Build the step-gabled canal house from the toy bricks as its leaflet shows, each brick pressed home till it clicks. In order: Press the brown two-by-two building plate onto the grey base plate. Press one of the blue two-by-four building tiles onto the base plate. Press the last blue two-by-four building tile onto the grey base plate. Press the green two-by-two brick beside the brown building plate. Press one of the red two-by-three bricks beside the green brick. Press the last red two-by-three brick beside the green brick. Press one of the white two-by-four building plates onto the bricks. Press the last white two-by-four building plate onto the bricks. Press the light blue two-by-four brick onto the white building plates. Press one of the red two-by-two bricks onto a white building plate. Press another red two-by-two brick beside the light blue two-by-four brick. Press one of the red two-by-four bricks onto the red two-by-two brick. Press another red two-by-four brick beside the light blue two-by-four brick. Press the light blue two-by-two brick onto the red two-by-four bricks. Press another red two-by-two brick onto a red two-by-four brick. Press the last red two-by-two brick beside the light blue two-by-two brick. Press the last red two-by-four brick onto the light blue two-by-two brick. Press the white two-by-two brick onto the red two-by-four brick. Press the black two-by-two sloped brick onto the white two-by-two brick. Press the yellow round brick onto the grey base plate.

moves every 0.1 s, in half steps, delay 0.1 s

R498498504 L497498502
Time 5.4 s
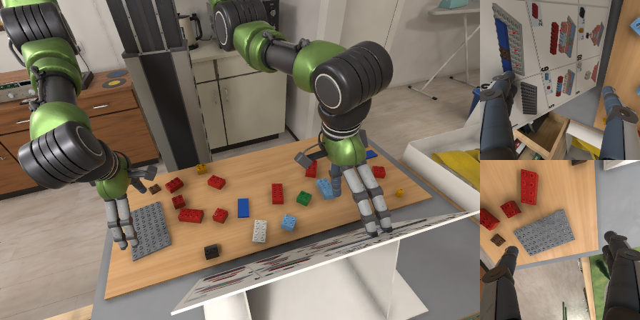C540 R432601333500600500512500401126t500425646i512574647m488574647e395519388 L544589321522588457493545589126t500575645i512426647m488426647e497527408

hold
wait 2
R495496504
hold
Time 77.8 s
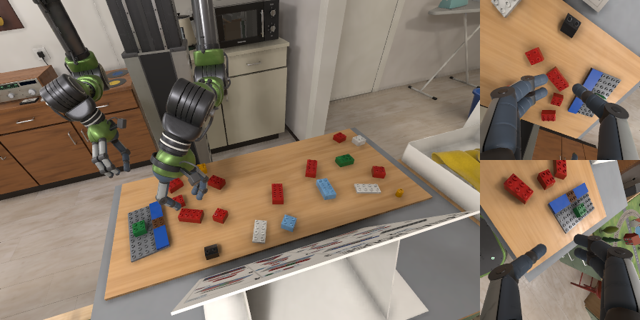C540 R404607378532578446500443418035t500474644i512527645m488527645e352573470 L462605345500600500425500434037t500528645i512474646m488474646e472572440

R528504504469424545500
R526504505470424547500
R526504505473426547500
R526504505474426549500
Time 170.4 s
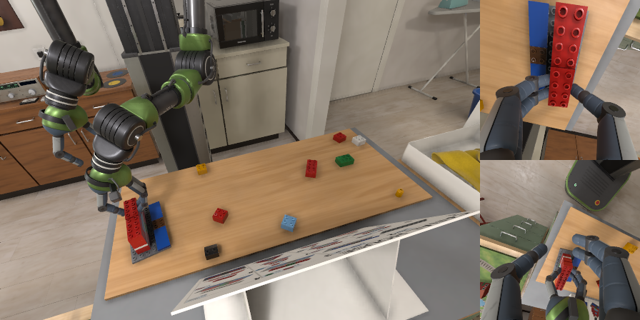C540 R390590374500600500570500571037t500472645i512527647m488527647e358564455 L418615348502600501410503455025t500521644i512480646m488479646e461560437

L500526503
L500532503
L500532503t500472486i500523491m500522492
hold
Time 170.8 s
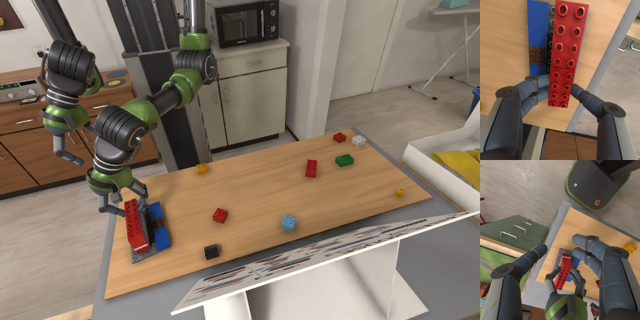C540 R390590375500600500570500571037t500472645i512527647m488527647e358564455 L418617348502600501411502455025t500521644i512479646m488479645e461559437

hold
hold
L504512505t500480492i500519494m500518495
L504500505t500493498i500507499m500507499
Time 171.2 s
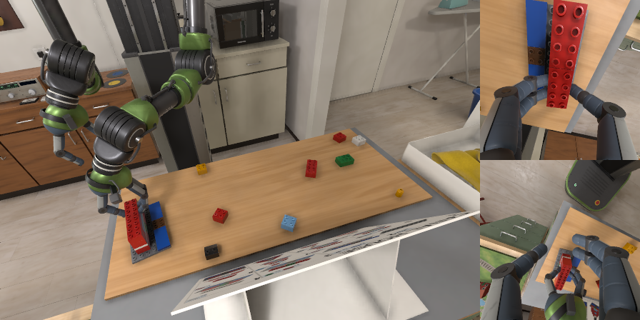C540 R390590375500600500570500571037t500472645i512527647m488527647e358564455 L417617348502600501411502455025t500520643i512478645m488477645e460559437

L502498506t500501500i500499500m500499500
L501496504501500502500
L502476503t500501500i500498500m500498500
L508450504t500502500i500498500m500498500
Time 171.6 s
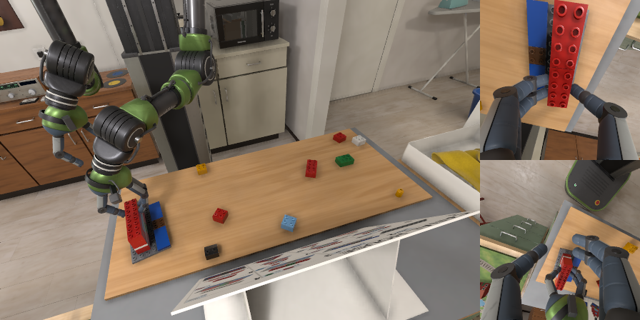C540 R390590374500600500570500571037t500472645i512527647m488527647e358564455 L418616348502600502410503456029t500522643i512476646m488476646e461560437

L530426500498496501500t500502500i500497500m500497500
L559418499498490501500t500502500i500497500m500498500
L592428496500484500500t500504501i500497500m500498500
L615446494500478500500t500504502m500498501
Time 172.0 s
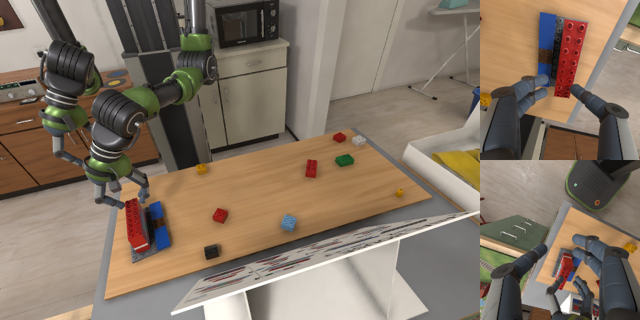C540 R390590374500600500570500571037t500472645i512527647m488527647e358564455 L422606348502600501411502454034t500524643i512474646m488473646e462560438

L631468492500476500500t500504502i500498501
L638484492500474500500t500503501
L638496492499474498500
L638504492499472498500
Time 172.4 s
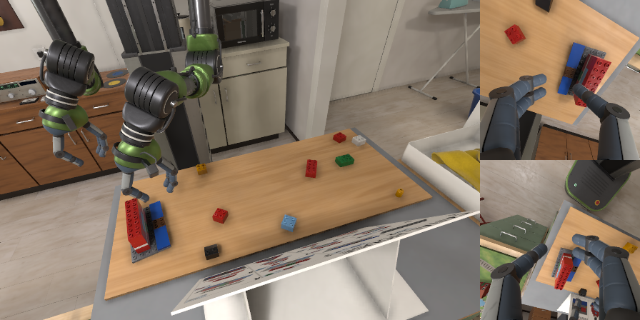C540 R390590374500600500570500571037t500472645i512527647m488527647e358564455 L447599346501600501420501440041t500529645i512471647m488471647e469561441

L637510493499472498500
L637514493499474498500
L637520493500474500500
L636524491500474500500
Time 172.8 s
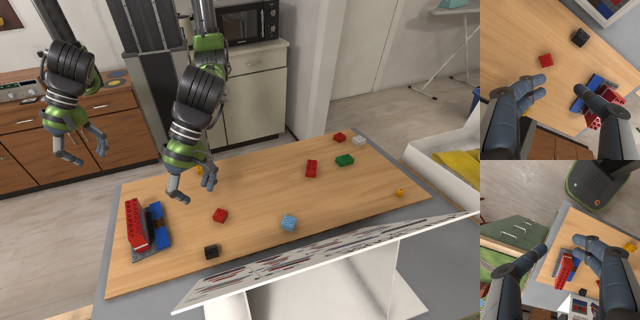C540 R390590374500600500570500571037t500472645i512527647m488527647e358564455 L468600345500600501429501429042t500530645i512471647m488471647e472561442

L636530491499474498500
L634534493499474498500
L632538494499476498500
L630542493499478498500
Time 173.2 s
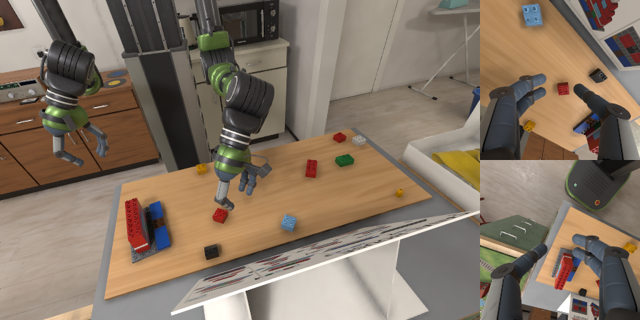C540 R390590374500600500570500571037t500472645i512527647m488527647e358564455 L495606343500600501443500418042t500530645i512471647m488471647e479560439

L618548494499480498500
L602550494499482498500
L575548497499488498500
L549542499499492498500
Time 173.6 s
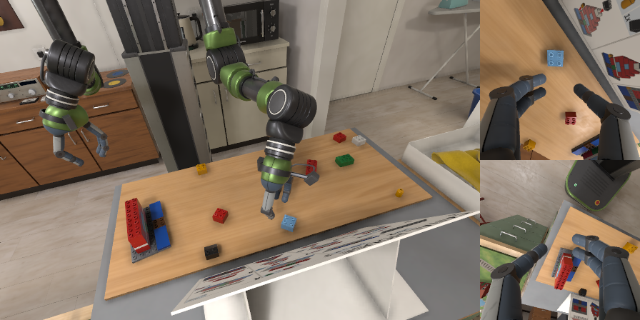C540 R390590374500600500570500571037t500472645i512527647m488527647e358564455 L515615342500600500453500411042t500530645i512471647m488471647e486558434

L524526499
L508512501
hold
hold
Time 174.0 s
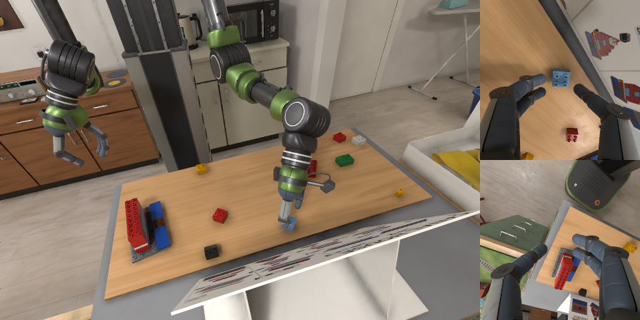C540 R390590374500600500570500571037t500472645i512527647m488527647e358564455 L520620341500600500455500410042t500530645i512471647m488471647e487557433

hold
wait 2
L497498502
L496496501
hold
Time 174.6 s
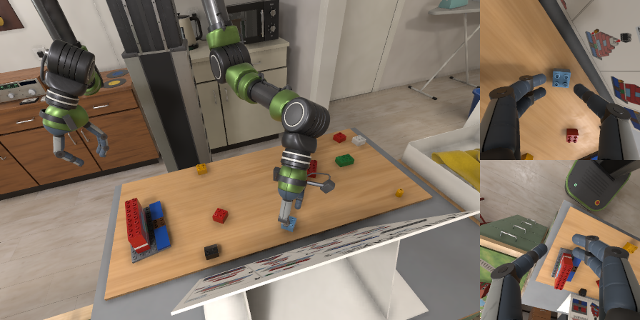C540 R390590374500600500570500571037t500472645i512527647m488527647e358564455 L520620341500600500456500410042t500530645i512471647m488471647e487557433

hold
hold
L498518501
L499538498
L497548500
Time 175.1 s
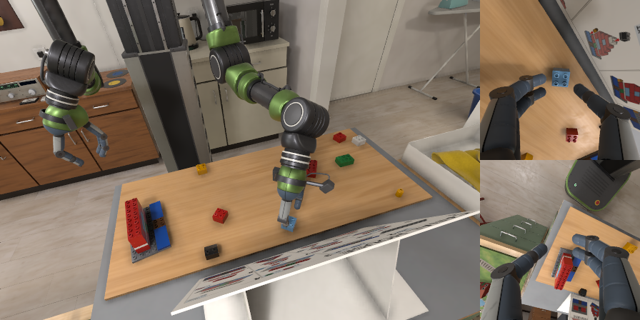C540 R390590374500600500570500571037t500472645i512527647m488527647e358564455 L520621341500600500456500410042t500530645i512471647m488471647e487557433

L499542498
L498526501
hold
hold
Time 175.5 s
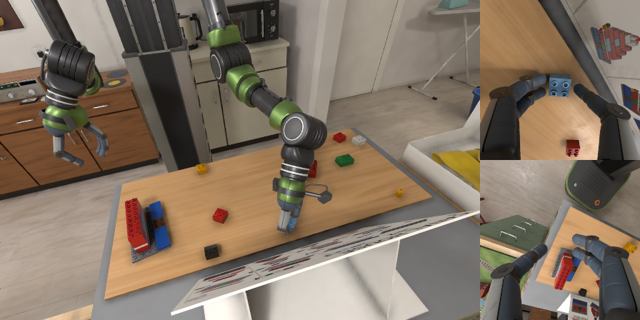C540 R390590374500600500570500571037t500472645i512527647m488527647e358564455 L519628341500600500455500410042t500530645i512471647m488471647e488557432

Lt500496500i500505500m500504500
Lt500489500i500511500m500511500
L498500501t500493499i500506499m500506499
Lt500499500i500503500m500502500
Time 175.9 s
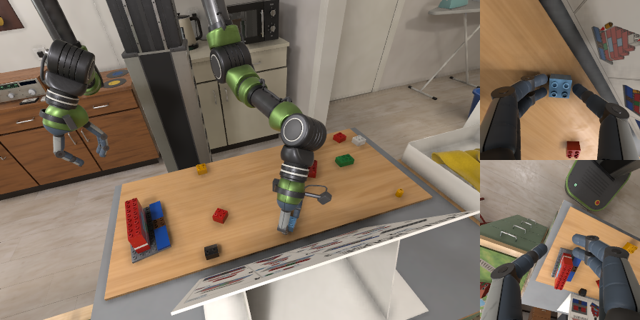C540 R390590374500600500570500571037t500472645i512527647m488527647e358564455 L519628341500600500456500410034t500526645i512475647m488475647e488557432

Lt500495498i500506498m500505498
Lt500482494i500515496m500514496
Lt500472487i500523491m500523492
Lt500470486i500524490m500524491
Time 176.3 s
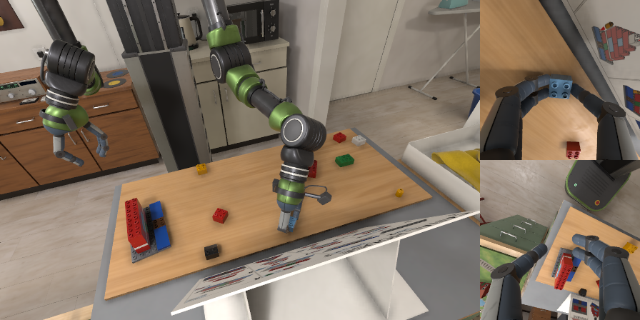C540 R390590374500600500570500571037t500472645i512527647m488527647e358564455 L519629341500600500456500410026t500521644i512479646m488479646e488557432

Li500524490
Lt500472487i500525490
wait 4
L498496501
L494482502500502500500
L484466502500504500500
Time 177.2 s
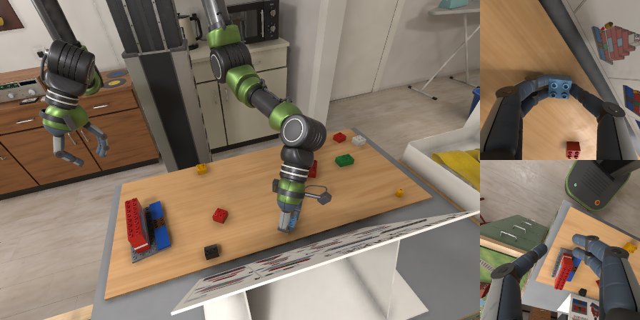C540 R390590374500600500570500571037t500472645i512527647m488527647e358564455 L519628341500600500455500410025t500521644i512479646m488478646e488557432

L458450501500508500500
L430446503500512500500
L404446502500516500500
L390452502502520499500
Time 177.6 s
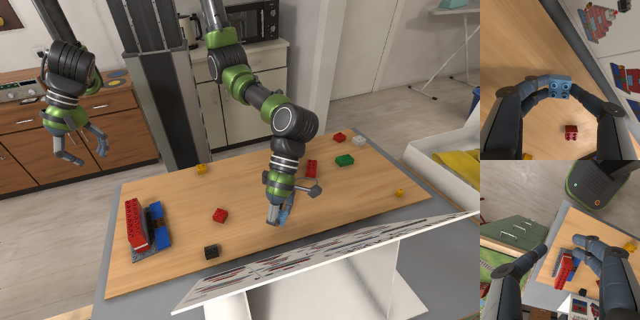C540 R390590374500600500570500571037t500472645i512527647m488527647e358564455 L512621341500600500451500413025t500521644i512479646m488478646e485558434

L380458502502524499500
L374464502502524499500
L372468503500526500500
L372470503500526500500
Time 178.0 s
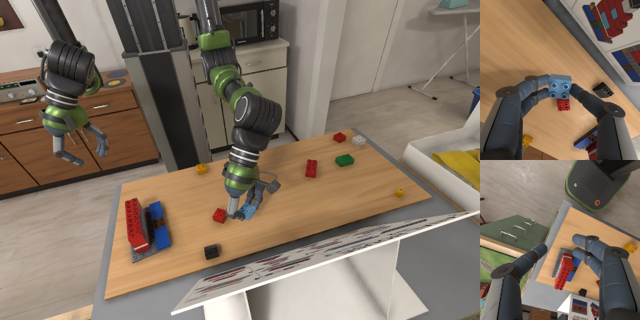C540 R390590374500600500570500571037t500472645i512527647m488527647e358564455 L491613341502600501439502421025t500521644i512479646m488478646e478560438

L372474503501526502500
L372476503503526500500
L371478501502526499500
L371480501500526500500
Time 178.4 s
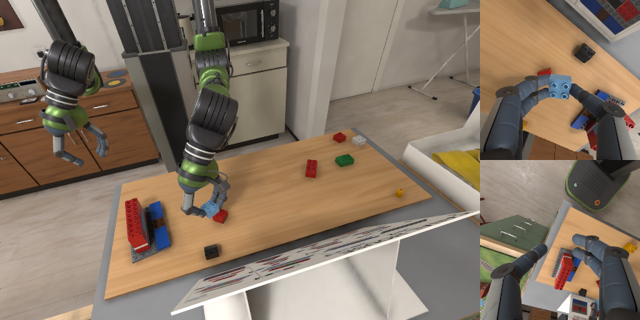C540 R390590374500600500570500571037t500472645i512527647m488527647e358564455 L468609341502600501427502431025t500521644i512479646m488478646e473560438

L371484504500526500500
L371486504501526502500
L372488503503526500500
L374488502501526502500
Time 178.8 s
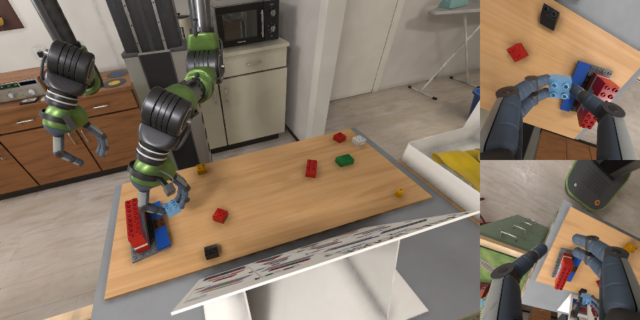C540 R390590374500600500570500571037t500472645i512527647m488527647e358564455 L446606341503600501417503444025t500521644i512479646m488478646e468560436

L384492502500522500500
L397498502500520500500
L424506502500514500500
L450512503501510502500
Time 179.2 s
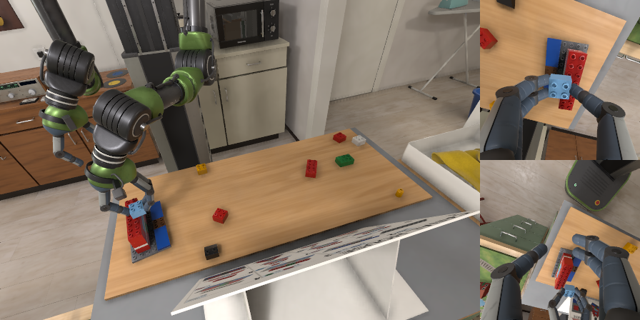C540 R390590374500600500570500571037t500472645i512527647m488527647e358564455 L424606341504600501410504456025t500521644i512479646m488478646e461557431

L475510504
hold
hold
hold
hold
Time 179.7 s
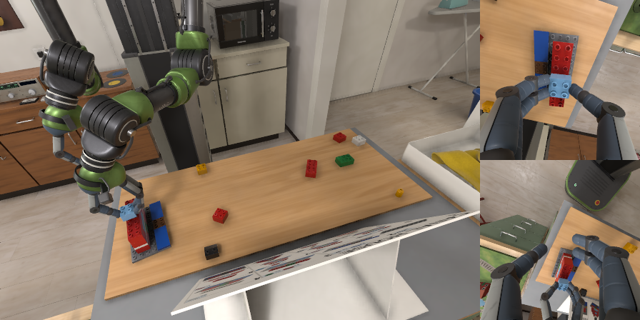C540 R390590374500600500570500571037t500472645i512527647m488527647e358564455 L421607341503600502409504458025t500521644i512479646m488479646e460557430

hold
hold
L503500500
hold
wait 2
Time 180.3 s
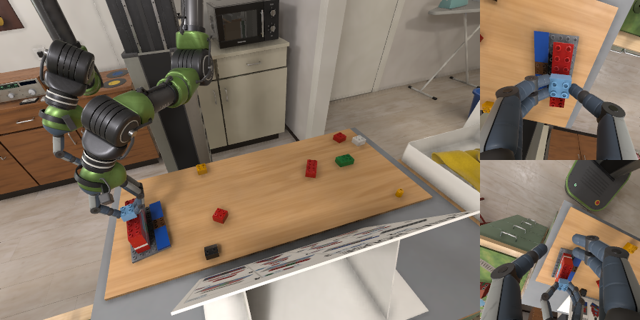C540 R390590374500600500570500571037t500472645i512527647m488527647e358564455 L421607341503600502409504458025t500521644i512479646m488479646e460557430

L500510507
L500518510
L498518507
L498506501t500473487i500525489m500524490
L503500500
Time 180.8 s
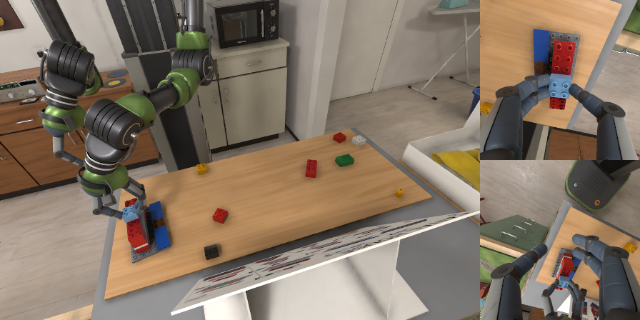C540 R390590374500600500570500571037t500472645i512527647m488527647e358564455 L421610341503600502409504458025t500521644i512479646m488478646e460557430

L505500504
L504500505
L499500506
L498508504
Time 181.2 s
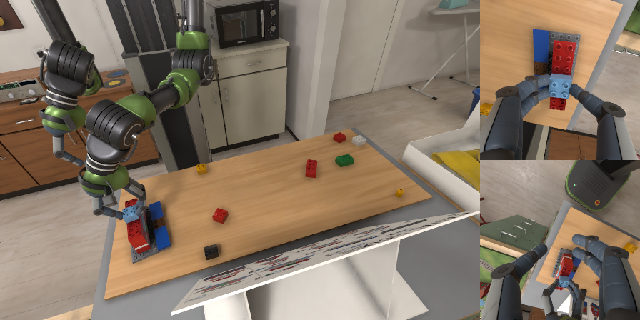C540 R390590374500600500570500571037t500472645i512527647m488527647e358564455 L421610341503600502409504458025t500521644i512479646m488479646e460557431

L500516503
L500522503
L500526503
L500522503502500499500
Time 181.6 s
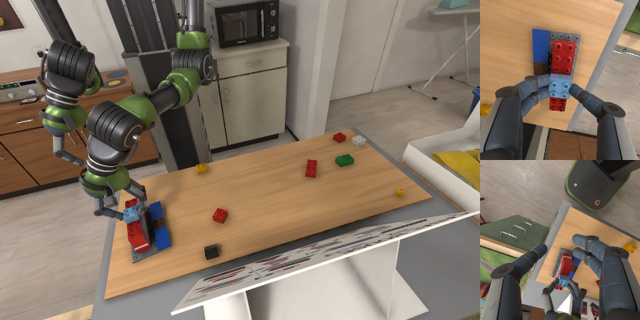C540 R390590375500600500570500571037t500472645i512527647m488527647e358564455 L421611341503600501409503458025t500520644i512479646m488478646e460557430

Lt500473487i500524491m500524491
hold
hold
Rt500498500i500502500m500502500 L501508504t500486495i500513497m500513497
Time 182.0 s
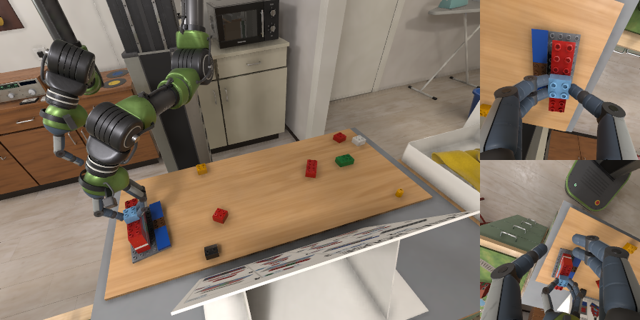C540 R390590375500600500570500571037t500472645i512527647m488527647e358564455 L421611341504600502409504458025t500520643i512478646m488478645e460557430

R502500499499502498500 L501498504t500501500i500501500m500501500
R510500497492514496500i500502500 L501498504t500501500i500499500m500499500
R524502495484532492500 L501494504
R536504495472550483500m500501500 L502476506t500501500i500499500m500499500
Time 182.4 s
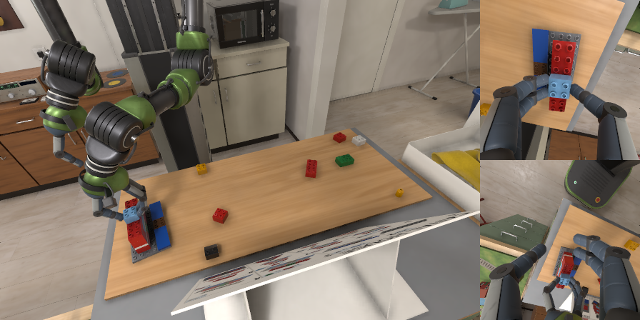C540 R391591374501600497574501568041t500470645i512528647m488528647e358564455 L421611341504600502409505458029t500522643i512476646m488476646e460557430

R545506497465562473500 L508454507t500502500i500498500m500498500
R548508494461568464500 L529434519498496501500t500503500i500497500m500497500
R550510493463570457500 L557430533500490500500t500503500i500497500
R552510489469572451500 L583442548500484500500t500504501i500497500m500497500
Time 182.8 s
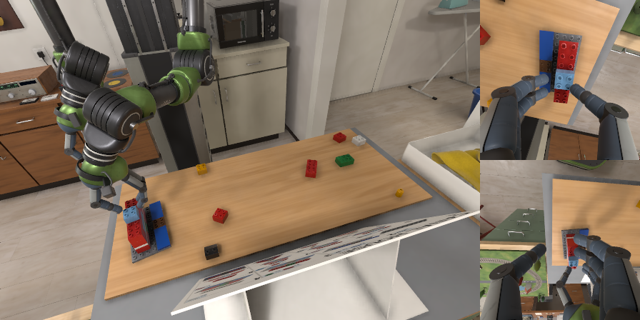C540 R399592372513596475593497537041t500470645i512529647m488529647e357564456 L424603343503600502410504457034t500525644i512474646m488474646e461558431

R553510488475570444500 L602456556499482498500t500504501
R553512488485570439500 L612472564499478498500
R556512488493570438500 L615482567500476500500t500502501
R556512485505570439500 L615490567500474500500t500502501i500499500
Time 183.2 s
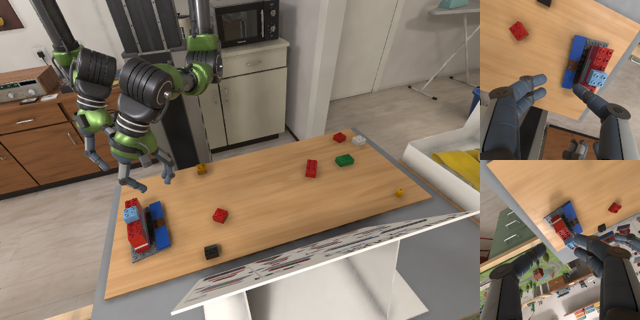C540 R409594369528584453595468498042t500470645i512529647m488529647e355564458 L441596353503600501415503447040t500528644i512472646m488472646e466561442

R558510484515570439500 L615496567500472500500m500499501
R558512484523568440500 L616500566499470498500
R560512483530568443500 L616502566499470498500
R558512481535568447500 L616504566499468498500
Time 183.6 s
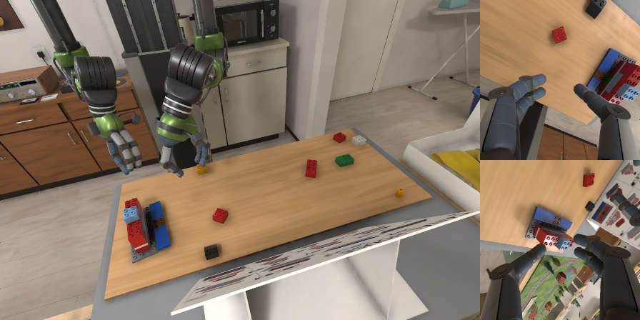C540 R419596366536577447568440458042t500470645i512529647m488529647e358564454 L462595364502600501426502433042t500530645i512471646m488471647e470564456

R560512483539568449500 L615506567500464500500
R560512483544568452500 L613510565500462500500
R560512483548568457500 L613510565499462498500
R557510483552568466500 L613512565499460498500
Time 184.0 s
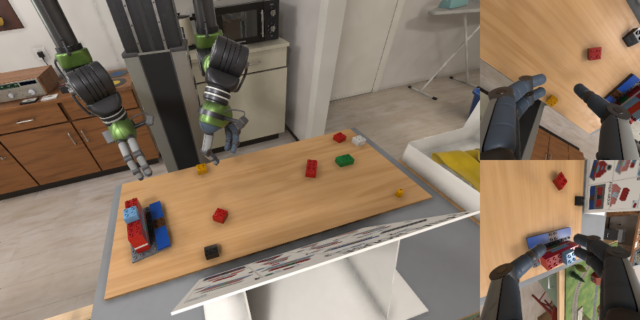C540 R430598363537578450523440423042t500470645i512529647m488529647e364564447 L482596376501600501442502419042t500530645i512471646m488471647e470564468

R557512483555570474500 L615514567499458498500
R554512482557570483500 L615516567500456497500
R554512482558572491500 L616516566500456497500
R554510482557572500500 L615518564499456498500
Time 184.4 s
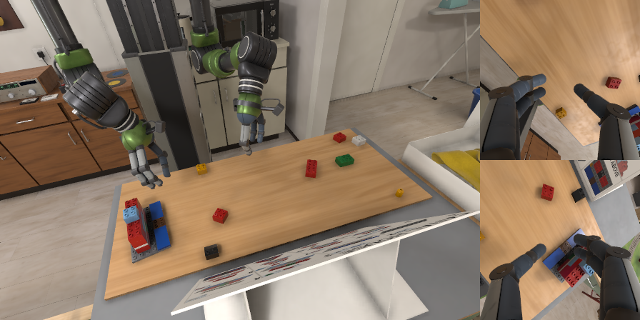C540 R442601359529589465474473407042t500470645i512529647m488529647e373562433 L505599388501600501467501405042t500530645i512471646m488471647e464563475

R555510484556574508500 L615518564499454498500
R554512485551576512500 L615520564499454498500
R554514485546578515500 L616520566502456499500
R554516485539582516500 L616522566502458499500
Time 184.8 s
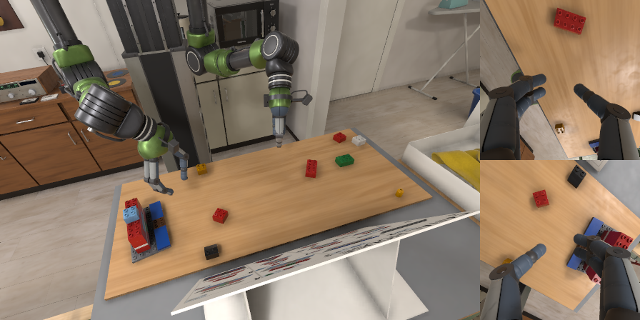C540 R450604357514598484439496421042t500470645i512529647m488529647e380558423 L522602398501600500491500400042t500530645i512471646m488471647e461563473

R558518484531586515500 L615522564502458499500
R558520484520590510500 L613524565499460498500
R558522484512592506500 L613524565499462498500
R558526484506592501500 L613526565499464498500
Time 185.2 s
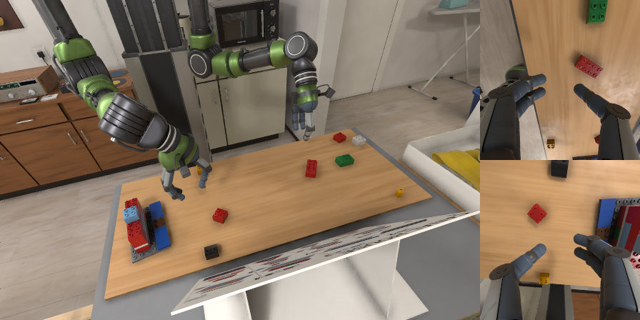C540 R461608354500600499405500468042t500470645i512529647m488529647e390552416 L545607411500600500519500402042t500530645i512471646m488471647e466564467

R556528485502592499500 L613528565502466499500
R554534485499588498500 L612530564502468499500
R549538486497582500500 L611532562502470499500
R537542490497564500500 L603534558499472498500
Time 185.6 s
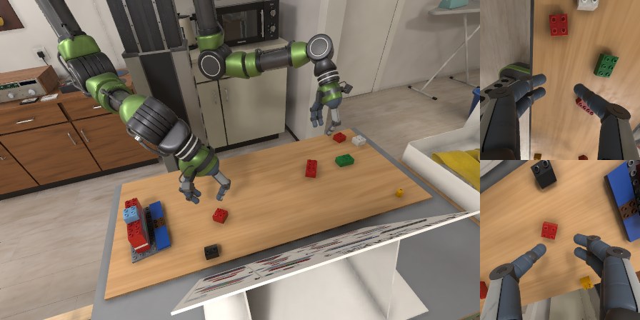C540 R470613351500600501401500515042t500470645i512529647m488529647e393551416 L563612421500600500536500407042t500530645i512471646m488471647e473564464

R525540494497544500500 L589534553500476500500
R512526499 L567530540502484499500
L545526527502490499500
R497502502499502498500 L522518516500494497500
